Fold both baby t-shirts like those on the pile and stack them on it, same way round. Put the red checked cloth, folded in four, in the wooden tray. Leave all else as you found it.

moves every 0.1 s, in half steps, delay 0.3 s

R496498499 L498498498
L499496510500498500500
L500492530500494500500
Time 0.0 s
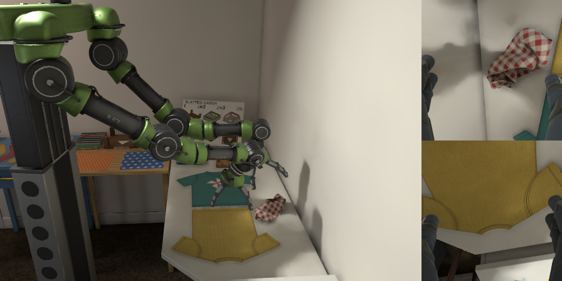C523 R520693542500600500600500492126t500425646i512574647m488574647e460613509 L561687579548588496412548507126t500575645i512426647m488426647e463624586

L504490554500490500500
L504488570500488500500
L504486584500484500500
L503484591500484500500
L500484601500482498500
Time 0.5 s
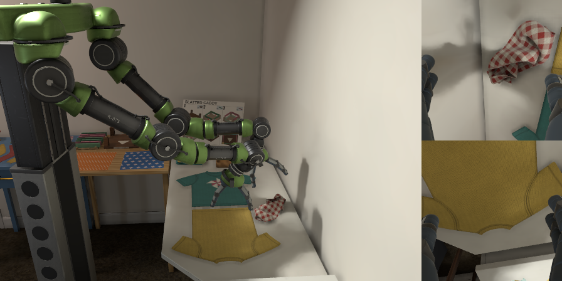C523 R520693542500600500600500492126t500425646i512574647m488574647e460613509 L562686584548588498412548504126t500575645i512426647m488426647e464624588

L497484607502480500500
L494484614502478500500
L491482619502478500500
L485480623500478500500
L482480626500478500500
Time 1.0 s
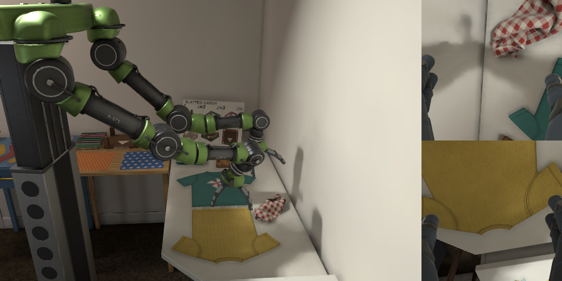C523 R520693542500600500600500492126t500425646i512574647m488574647e460613509 L563684604548588503412548493126t500575645i512426647m488426647e464623596

L478480628500476500500
L472480629502476500500
L468478630502476500500
L462478631502476500500
L460478629500476500500
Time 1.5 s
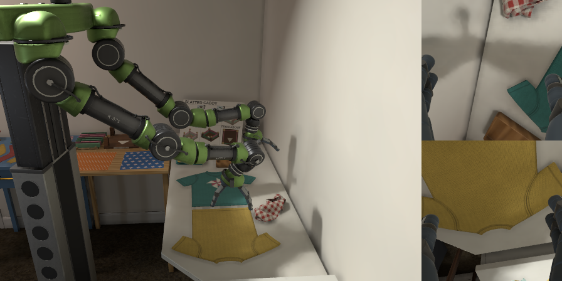C523 R520693542500600500600500492126t500425646i512574647m488574647e460613509 L560680630547588511415548479126t500575645i512426647m488426647e464622606

L454480628500476500500
L451480624500476500500
L446480621502476500500
L446480615502476500500
L443480609502478500500
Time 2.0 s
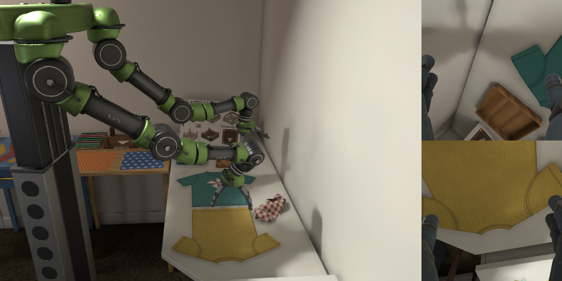C523 R520693542500600500600500492126t500425646i512574647m488574647e460613509 L552677657544588518419548466126t500575645i512426647m488426647e462620617

L442480603500480500500
L443482595500480500500
L444482589500482500500
L445484579502482500500
L447486570502484500500
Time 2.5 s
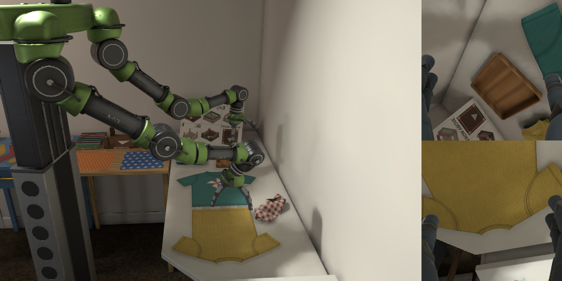C523 R520693542500600500600500492126t500425646i512574647m488574647e460613509 L542673680541588525425548454126t500575645i512426647m488426647e459619627

L452488561502486500500
L462490546500490500500
L477492525
hold
L496496501
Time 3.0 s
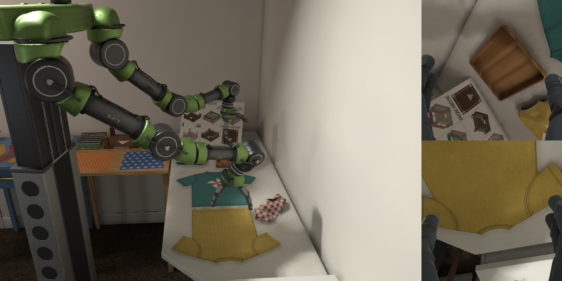C523 R520693542500600500600500492126t500425646i512574647m488574647e460613509 L532671696538588530431548446126t500575645i512426647m488426647e455618634

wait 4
L495496497
L495494497
hold
hold
hold
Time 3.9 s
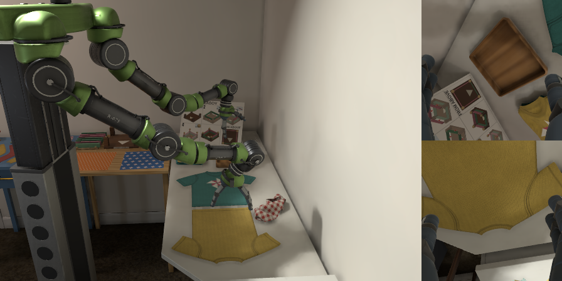C523 R520693542500600500600500492126t500425646i512574647m488574647e460613509 L530670698537588530432548444126t500575645i512426647m488426647e454618636

L490500503501494496500
L486504512503488493500
L478508519505482491500
R495496497 L477508523505478489500
L473508526505476489500
L472510528504474487500
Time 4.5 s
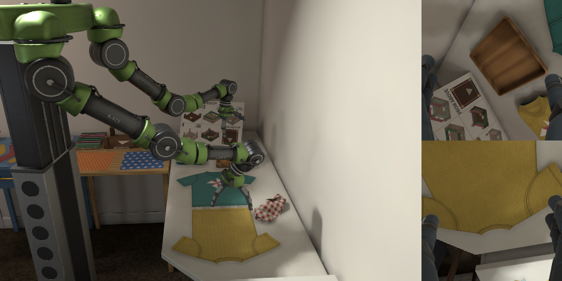C523 R520693542500600500600500492126t500425646i512574647m488574647e460613509 L529670699538587532434549443126t500575645i512426647m488426647e453619635

L468510529504472487500
L466510529506470485500
L462510530506468485500
L460510530506466483500
L456510531504464483500
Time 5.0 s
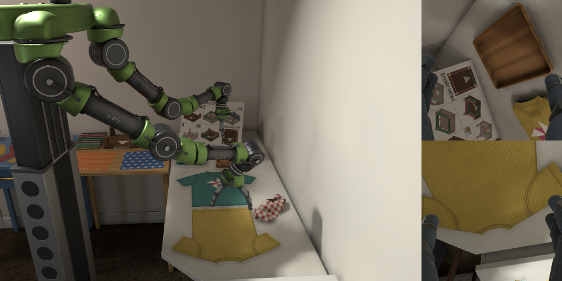C523 R519693542500600500600500492126t500425646i512574647m488574647e460613509 L524673705538583541449556435126t500575645i512426647m488426647e448623635

L454510529503464481500
L451510527503462481500
L447508528503460481500
L445508526501460480500
L443508524501460480500
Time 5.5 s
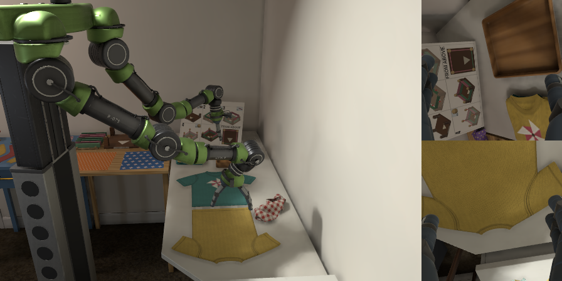C523 R519693542500600500600500492126t500425646i512574647m488574647e460613509 L516675711536577552472562427126t500575645i512426647m488426647e441629633

L441506523501458478500
L440506521501458478500
L438506517499458478500
L437504515499458478500
L437502511497458476500
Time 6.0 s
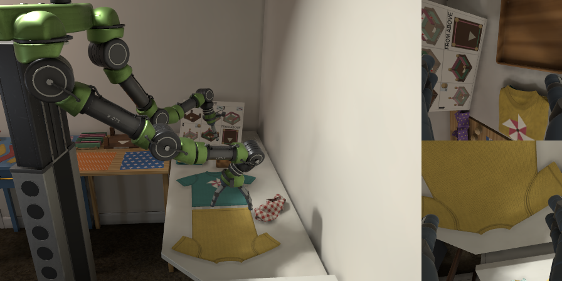C523 R519693542500600500600500492126t500425646i512574647m488574647e460613509 L506677717530572562502565424126t500575645i512426647m488426647e433634630

L437502509497456476500
L436502507497456476500
L436502505497458476500
L436502501496458474500
L437500499496460474500
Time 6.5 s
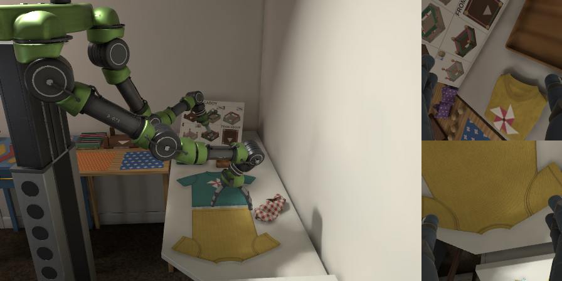C523 R519693542500600500600500492126t500425646i512574647m488574647e460613509 L493678721521569569534561428126t500575645i512426647m488426647e424639625

L439500497494460475500
L441500494494462475500
L443498494494462475500
L444496492494464475500
L446496490492464475500
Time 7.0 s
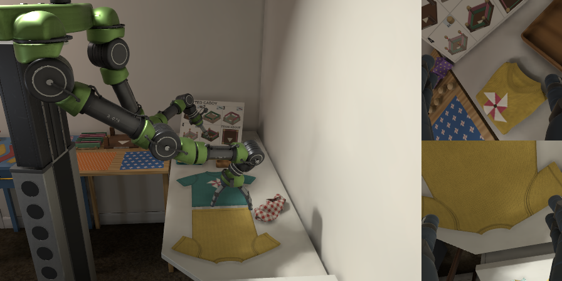C523 R519693542500600500600500492126t500425646i512574647m488574647e460613509 L481679721513568572563550441126t500575645i512426647m488426647e417643619

L450498487493466477500
L452496487495468477500
L456496486495470477500
L458494486495472479500
L462494487493474479500
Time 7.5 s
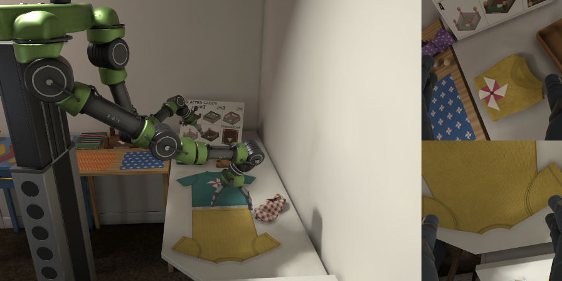C523 R519693542500600500600500492126t500425646i512574647m488574647e460613509 L470679720506570571584534458126t500575645i512426647m488426647e411646612

L464494487495476480500
L468494486495478480500
L470494488495478482500
L474494488496482484500
L482494490496488488500
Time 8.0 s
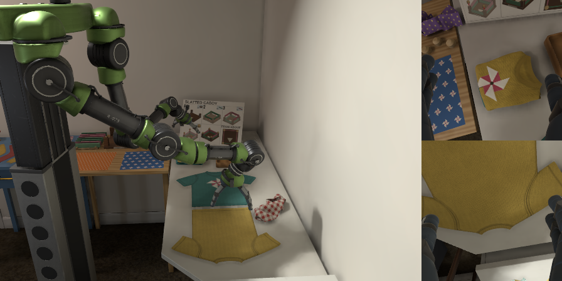C523 R519693542500600500600500492126t500425646i512574647m488574647e460613509 L462678717504573568595519474126t500575645i512426647m488426647e407647606

L489496493
hold
hold
hold
R499502494497506496500t500501500 L508498487498500500500t500499500i500501500m500501500
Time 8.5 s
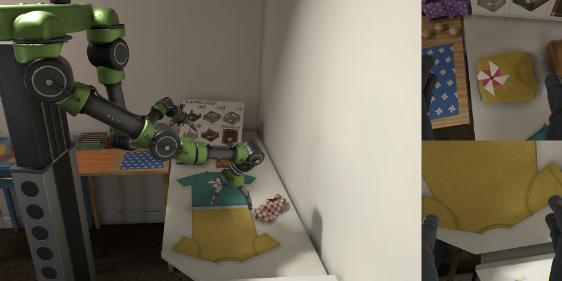C523 R519693542500600500600500492126t500425646i512574647m488574647e460613509 L458678716503574567598509485126t500575645i512426647m488426647e405648602

R501504492493512493500t500505502i500497501m500497501 L521498475496502499500t500495502i500504502m500504502
R502508488490516489500t500503500i500497500m500497500 L533498463494504499500t500497500i500503500m500503500
R502508488488520490500t500506502i500495502m500495502 L538498458493506497500t500494502i500505501m500505501
R500510486488522488500t500501499i500498499m500498499 L542498454492508497500t500499499i500501499m500501499
R500508486488524488500t500505501i500496501m500496501 L543500449492508497500t500496501i500503501m500503501
R500508484488526486500t500515504i500489503m500489503 L547500445490508497500t500486503i500510503m500510503
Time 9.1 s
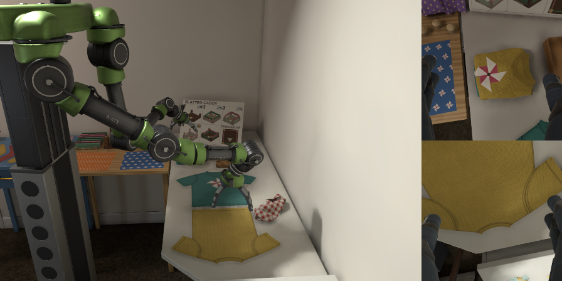C523 R520694541503600497599497487126t500428647i512572647m488572647e459615509 L460678713504576565598508484126t500572646i512428647m488428647e405648602

R497506482488528486500t500502499i500497499m500497499 L548500439490508497500t500497499i500503499m500503499
R495506480488530484500t500499498 L547498435488508498500
R495504480488532484500 L547498431488510498500t500503497i500498498m500498498
R491504479488536484500t500500498i500499499m500499499 L548498426488510498500t500499499i500502499m500502499
R489502479490536483500t500503501i500497501m500497501 L548498425488510498500t500494501i500505501m500505501
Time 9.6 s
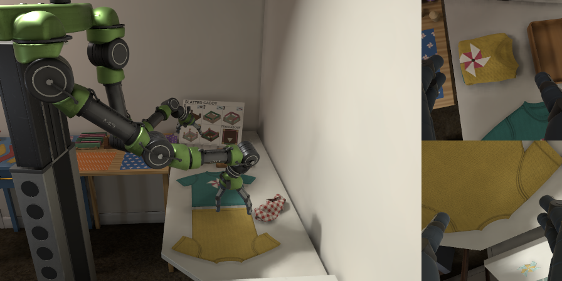C523 R521696538510599487595487472107t500439649i512563649m488563649e454620507 L470678703508579560598506479108t500562648i512437649m488437649e405648599

R487500480490538483500t500515502i500488502m500488502 L545498421486510498500t500498500i500502500m500502500
R485498480492540483500t500504500i500496500m500496500 L543498417486510500500t500496500i500504500m500504500
R481496478492542485500 L542496413484510500500i500503499m500503499
R477496479494542485500t500499498i500500498m500500498 L540496411486510500500t500497499
R473494480494542485500t500502499i500498499m500498499 L537496408484510500500t500497500i500504500m500504500
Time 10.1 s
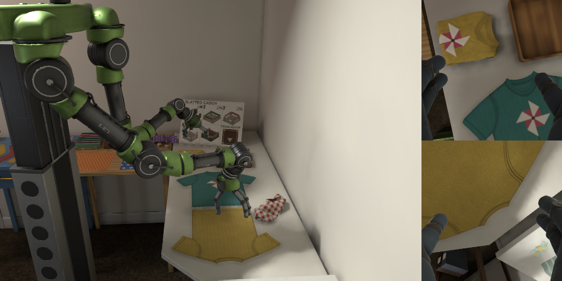C523 R520697534517596476583473452106t500438647i512561648m488561648e446627505 L480678688513584552596502472106t500561646i512438647m488438647e404649597

R469494480496544484500i500497499m500497499 L535496406484510500500t500496500i500505500m500505500
R467490482498546484500t500504500i500495500m500495500 L531496405484510500500t500495500i500505500m500505500
R465490483498546486500t500505500i500495500m500495500 L529496403484512502500i500505500m500505500
R461488483500546486500i500494500m500494500 L524494402484512502500t500496500i500505500m500505500
R460486486502546486500t500505500i500495500m500495500 L522494402484510504500t500495500i500505500m500505500
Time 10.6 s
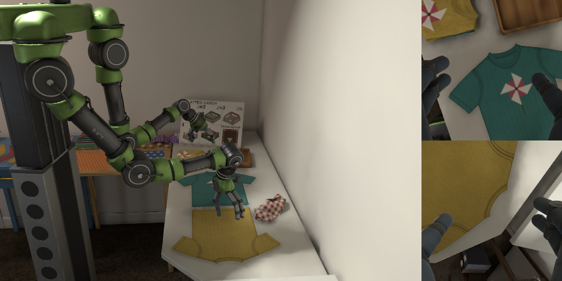C523 R516696530518592466562462431096t500443646i512556647m488556647e437634502 L488678670516589542594500466097t500557646i512443647m488443647e403649594

R456484486504548487500t500505500i500495500m500495500 L516494401484510504500i500505500m500505500
R454484486504548487500t500505500i500495500m500495500 L512494401486510504500t500496500i500505500m500505500
R452482487507548489500t500505500i500495500m500495500 L508494402486510504500t500495500i500505500m500505500
R452482489508546489500t500505500i500495500m500495500 L506492402486510504500i500505500m500505500
R450480491511546490500t500505500i500495500m500495500 L503492405485510506500t500495500i500505500m500505500
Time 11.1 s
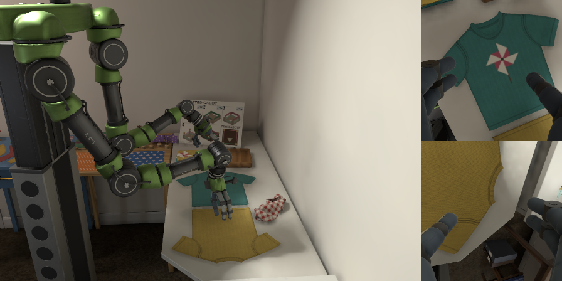C523 R508694527515591461533458415082t500450646i512549646m488549646e427640498 L494678651516593531591498459083t500551646i512451647m488451647e401649592

R449478495511546490500t500505500i500495500m500495500 L499492405485510506500t500495500i500505500m500505500
R449476495513546492500t500505500i500495500m500495500 L493494408487510508500t500495500i500505500m500505500
R449476497515544492500t500505500i500495500m500495500 L491492410487508506500t500495500i500505500m500505500
R449476497515542492500t500505500i500495500m500495500 L488492413489508508500t500495500i500505500m500505500
R449474499515540494500t500505500i500495500m500495500 L486490415489508508500t500495500i500505500m500505500
